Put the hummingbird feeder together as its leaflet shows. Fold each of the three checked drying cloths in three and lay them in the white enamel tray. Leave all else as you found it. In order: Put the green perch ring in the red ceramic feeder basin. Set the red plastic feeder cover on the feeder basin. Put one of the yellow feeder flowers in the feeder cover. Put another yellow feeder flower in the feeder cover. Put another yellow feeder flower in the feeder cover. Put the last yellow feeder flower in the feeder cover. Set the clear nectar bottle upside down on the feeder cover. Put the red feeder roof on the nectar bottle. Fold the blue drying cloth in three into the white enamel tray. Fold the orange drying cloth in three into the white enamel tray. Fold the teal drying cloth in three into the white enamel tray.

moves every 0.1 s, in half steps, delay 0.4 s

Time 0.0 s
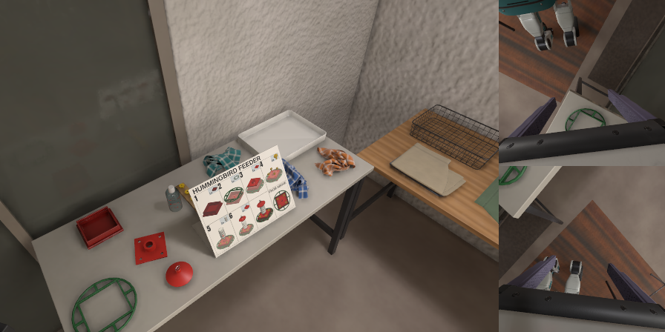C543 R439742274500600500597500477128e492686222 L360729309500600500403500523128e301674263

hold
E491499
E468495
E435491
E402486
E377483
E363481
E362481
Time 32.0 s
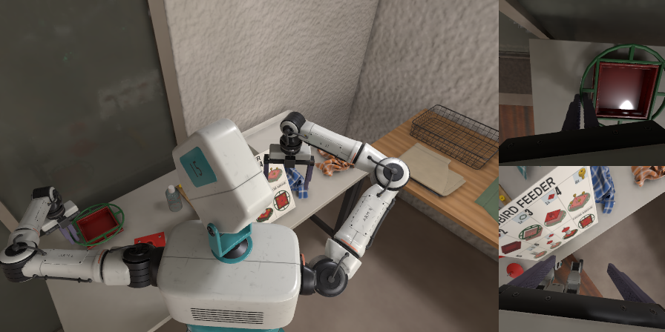C543 R535705442500600500600500494128e596649400 L329769428500600500564500577008e353686359

L500510500
L500508500
L501508501
L501508501
L500508500
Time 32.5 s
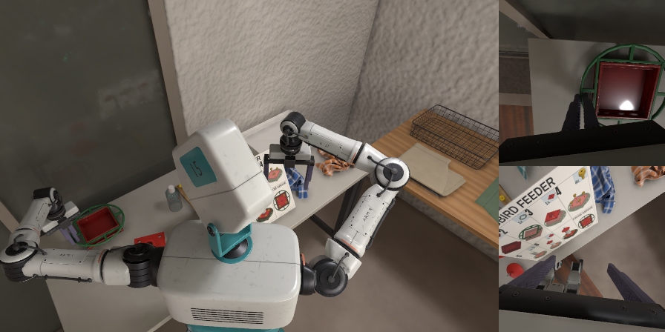C543 R535705442500600500600500494128e596649400 L329770428500600500564500577008e353686359

L500506500
L500504500
L500504500
L500504500
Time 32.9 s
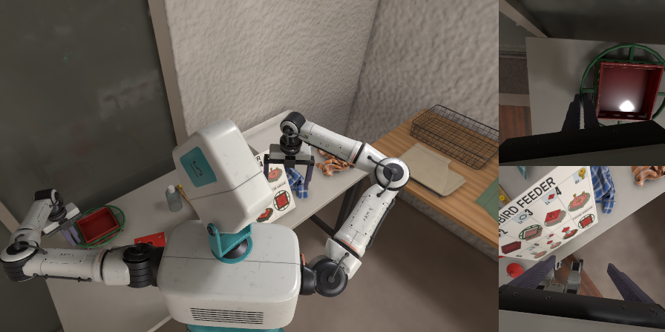C543 R535705442500600500600500494128e596649400 L329772428500600500564500577008e353686359

L500504500
hold
hold
hold
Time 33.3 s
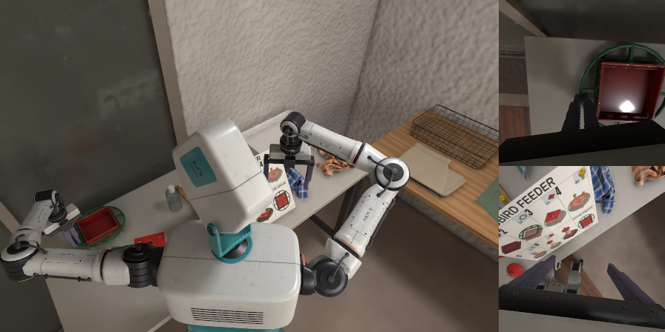C543 R535705442500600500600500494128e596649400 L329773428500600500564500577008e353686360

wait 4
L500504500
L500506500
hold
L500506500
L500508500
hold
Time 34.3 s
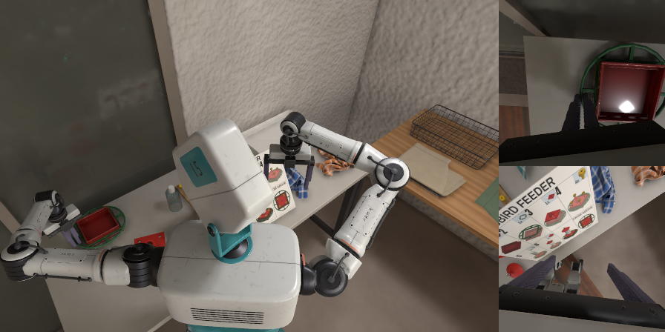C543 R535705442500600500600500494128e596649400 L329774428500600500564500577008e353686360

hold
hold
L500502500
L500498500
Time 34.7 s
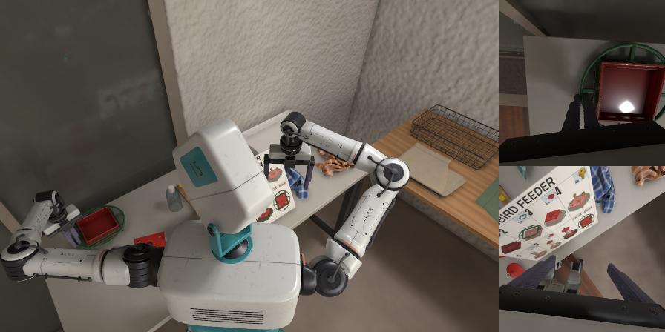C543 R535705442500600500600500494128e596649400 L329774428500600501563500577008e353686360

L500496500
L500492500
L500492500
L500494500
L500496503
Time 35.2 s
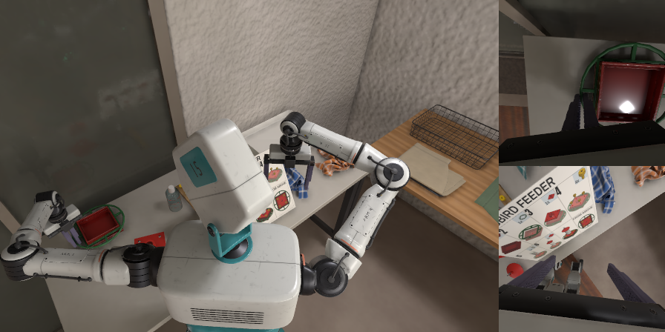C543 R535705442500600500600500494128e596649400 L329774428500600500564500577008e353686360

L500496503
hold
hold
hold
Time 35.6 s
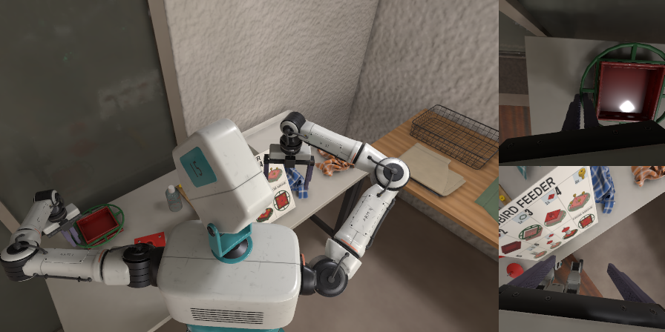C543 R535705442500600500600500494128e596649400 L329773428500600500564500577008e353686359

L500502500
L500504500
L501506499
L500506500
hold
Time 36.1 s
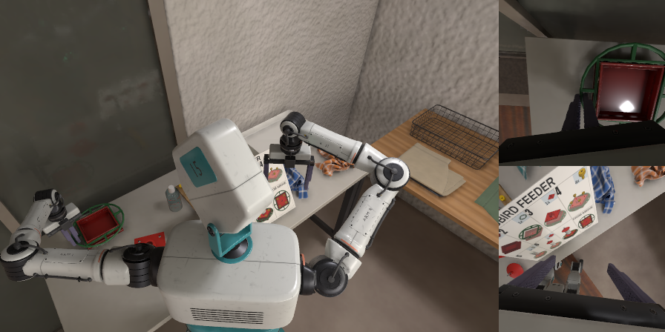C543 R535705442500600500600500494128e596649400 L329772429500600500564500577008e353686360

hold
hold
L500500500500500500515
hold
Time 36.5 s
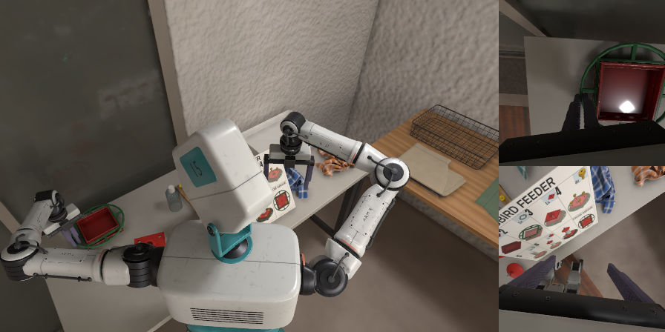C543 R535705442500600500600500494128e596649400 L329774429500600500564500577008e354686360

hold
hold
hold
hold
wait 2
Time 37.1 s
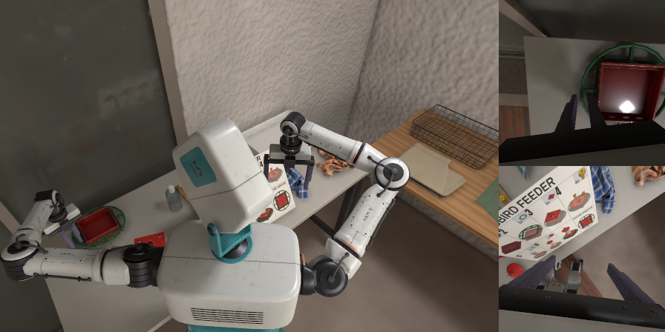C543 R535705442500600500600500494128e596649400 L329774429500600500564500577023e353686360

L499482499
L501462499
L501454499
L500460500
L500476500
L500492500
hold
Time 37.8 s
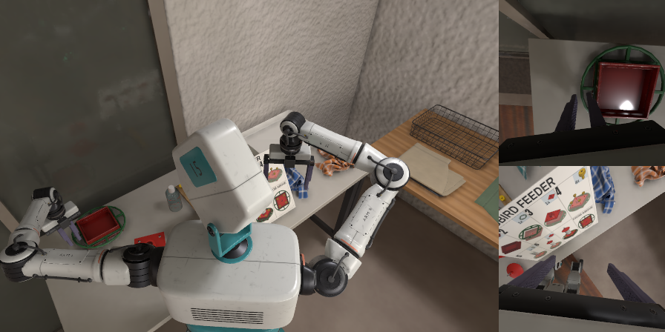C543 R535705442500600500600500494128e596649400 L329768428500600500564500577023e353686359

hold
L503502503500506500540
L507500504500514500540
L512500508500522500540
L513500509500526500540
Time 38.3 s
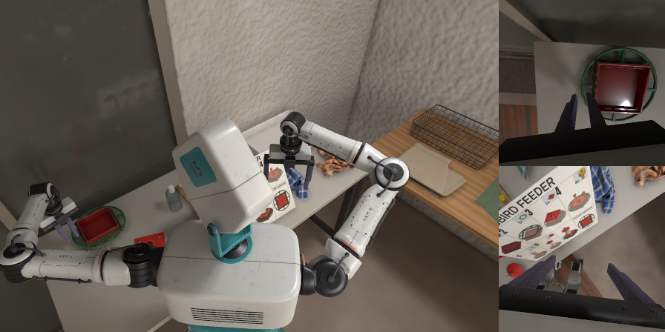C543 R535705442500600500600500494128e596649400 L329764428500600500564500577023e353685358

L516500509500530500540
L516500509500530500540
L516500509500530500540
L516500509500530500540
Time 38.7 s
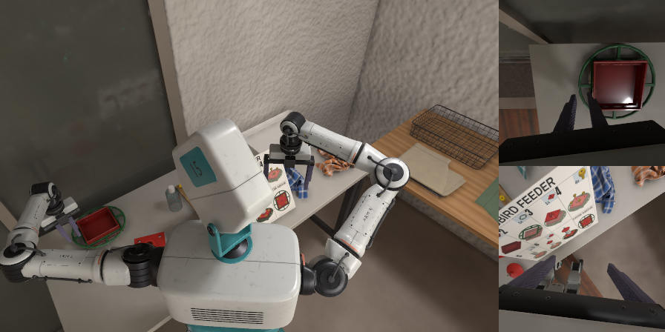C543 R535705442500600500600500494128e596649400 L331764429500600500571500571037e353685358

L516498509500530500533
L516498509499528499500
L515500511499528499500
L516500512500530500500
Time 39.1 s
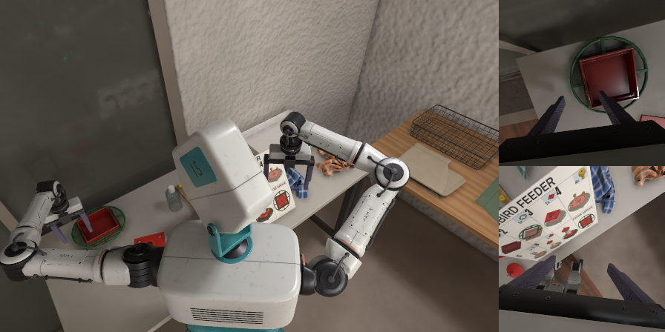C543 R535705442500600500600500494128e596649400 L334764431500600500585500553095e354686359

L516500509500530500500
L516500509500530500500
L516500509500530500500
L516500509500528500500
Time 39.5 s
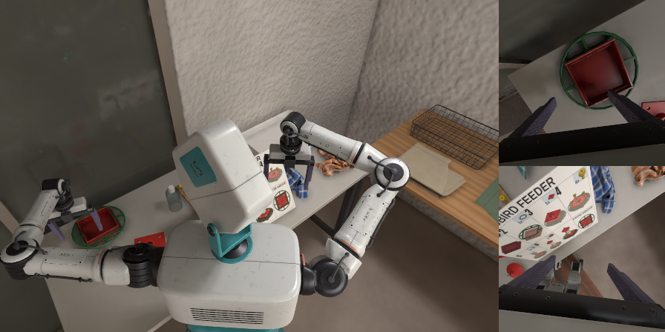C543 R535705442500600500600500494128e596649400 L338764433500600500594500533128e354686361

L516500509501528499500
L516500509501528499500
L510508507500520500500
L504516504500510500500
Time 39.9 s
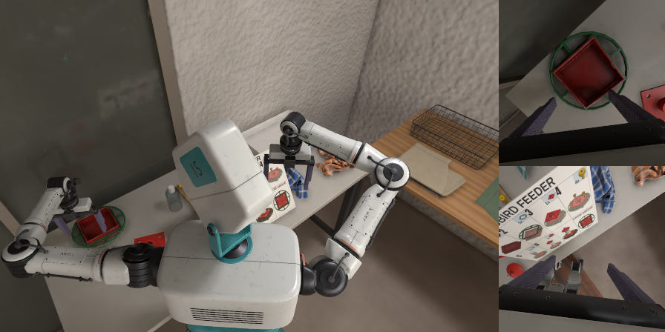C543 R535705442500600500600500494128e596649400 L341764436500600500599500510128e354687362

L501514501500504500500
hold
hold
hold
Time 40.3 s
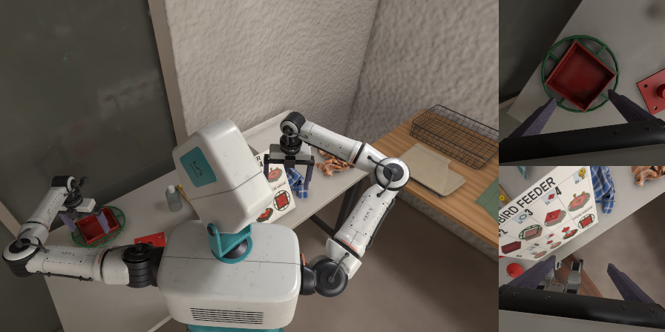C543 R535705442500600500600500494128e596649400 L344764437500600500600500491128e354687363

hold
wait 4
L500508500
L500516500
L500518500
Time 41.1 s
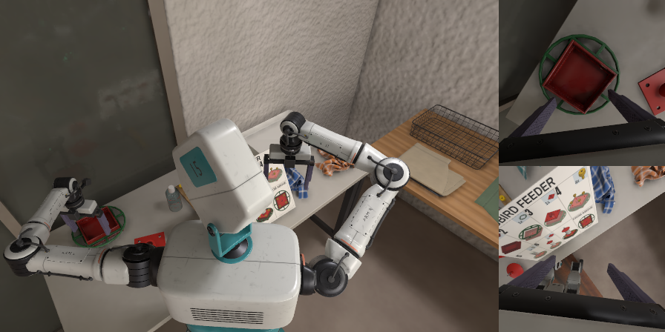C543 R535705442500600500600500494128e596649400 L344766438500600500599500489128e354687363

L500516500
L501514501
L501512501
L500510500
L500508500
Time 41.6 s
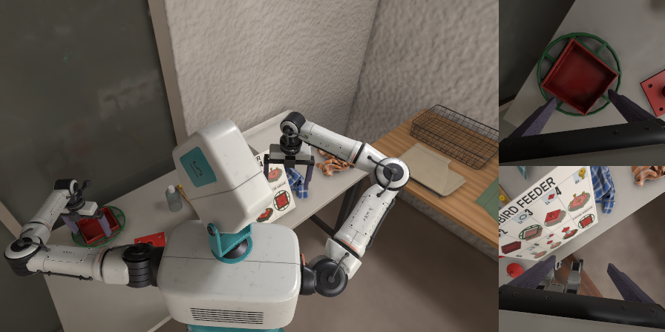C543 R535705442500600500600500494128e596649400 L344769437500600500599500489128e354688364

L500508500
L500510500
L500512500
L500514500
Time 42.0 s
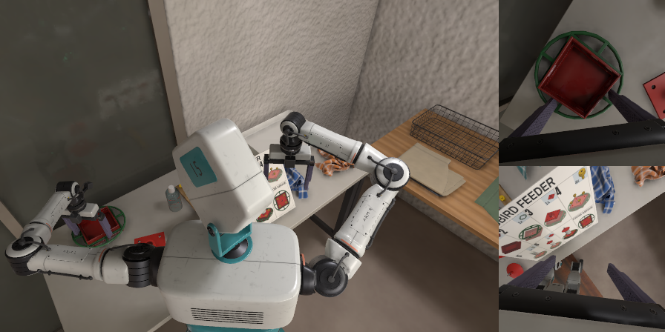C543 R535705442500600500600500494128e596649400 L344771438500600500599500489128e354688364

L500516500
L500518500
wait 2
L500500500
L500484500
L500466500
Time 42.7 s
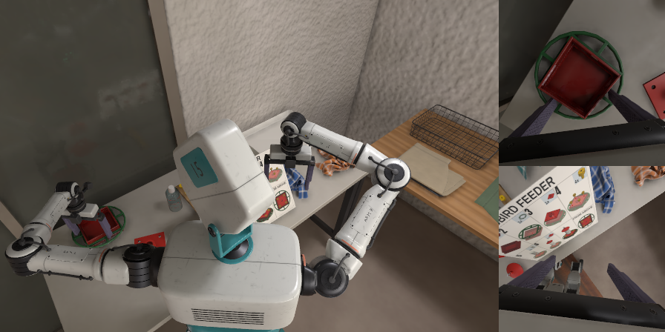C543 R535705441500600500600500494128e596649400 L344771438500600501599500489128e354688364

L500460500
L499474499
hold
hold
hold
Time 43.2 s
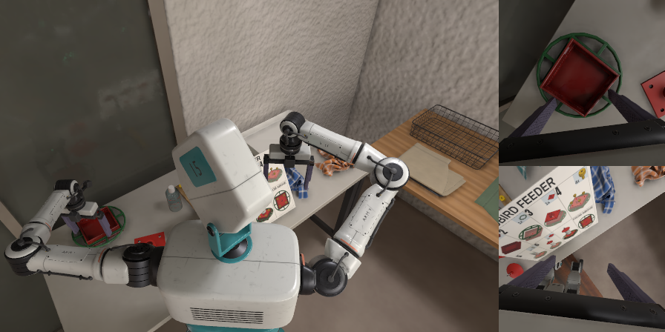C543 R534705442500600500600500494128e596649400 L344768438500600501599500489128e354688364

L499500499500494500460
L493500496500486500460
L487500493500480500460
L486498492500474500460
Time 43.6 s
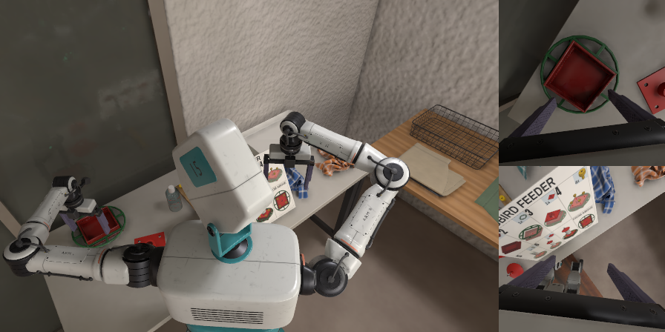C543 R535705442500600500600500494128e596649400 L344765438500600500599500489128e354687363

L487498491500472500460
L487498491500472500460
L484500491500470500460
L484500491500470500460
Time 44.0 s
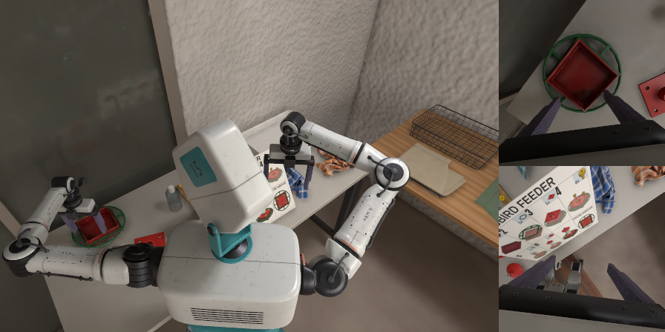C543 R535705442500600500600500494128e596649400 L343765437500600500600500498096e354687363

L484498491500472500460
L484498491500472500472
L485500489500472500500
L485500489500472500500
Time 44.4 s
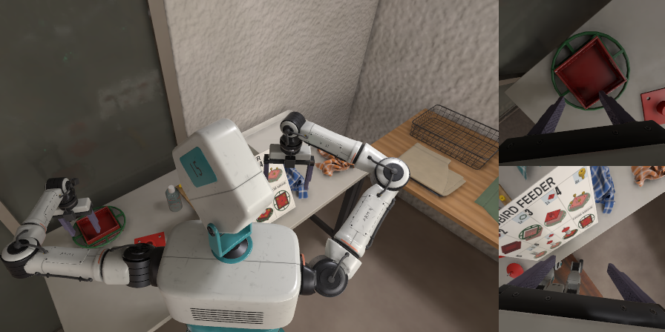C543 R535705442500600500600500494128e596649400 L340764435500600500598500520073e354686361

L484498491500470500500
L486498492500470500500
L486498492500472500500
L484498491499472501500
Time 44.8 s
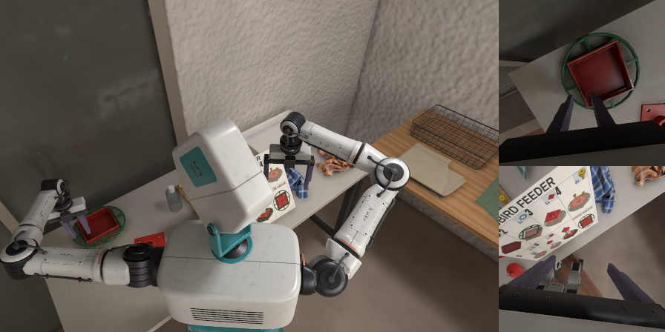C543 R535705442500600500600500494128e596649400 L336764433500600501591500541031e354685360

L484498491499472501500
L485500489500472500500
L488500492500478500500
L491502495500484500500
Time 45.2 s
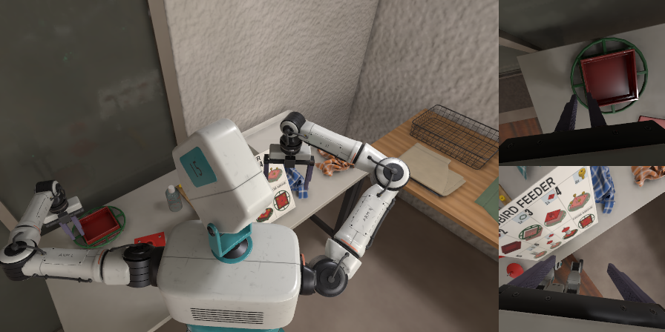C543 R535705442500600500600500494128e596649400 L333764431500600501580499560024e354685359

L496514499500492500500
L499530499
L501536501
L501532501
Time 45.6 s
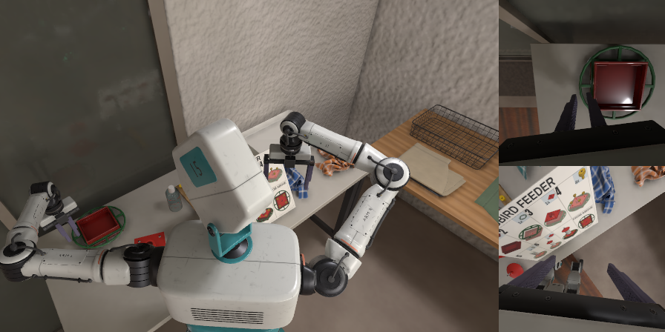C543 R535705442500600500600500494128e596649400 L330763429500600500566500575024e354684358

L500526500
L499520499
L500514500
L500510500
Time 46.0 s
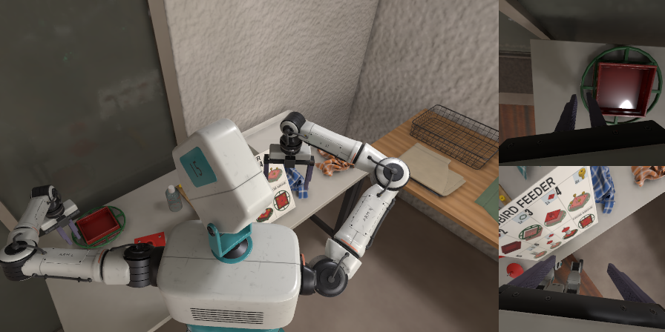C543 R535705442500600500600500494128e596649400 L329769429500600500563500577024e354685359

hold
hold
hold
L500500500500500500476
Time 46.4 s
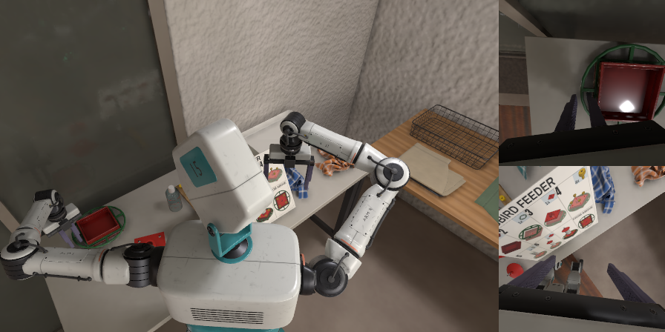C543 R535705442500600500600500494128e596649400 L329773429500600500564500577024e354685360

hold
hold
hold
hold
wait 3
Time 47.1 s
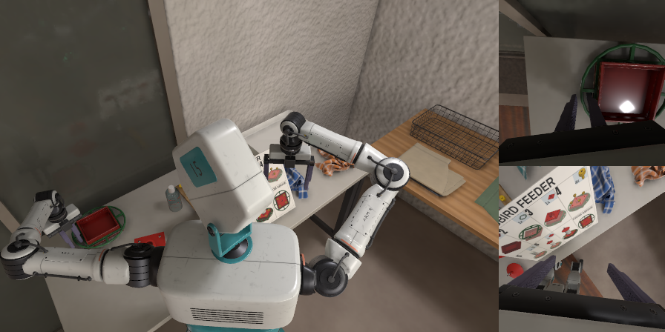C543 R535705442500600500600500494128e596649400 L329774428500600500564500577018e354686360

L500498500
L500496500
L500494500
L500494500
hold
L500496500
hold
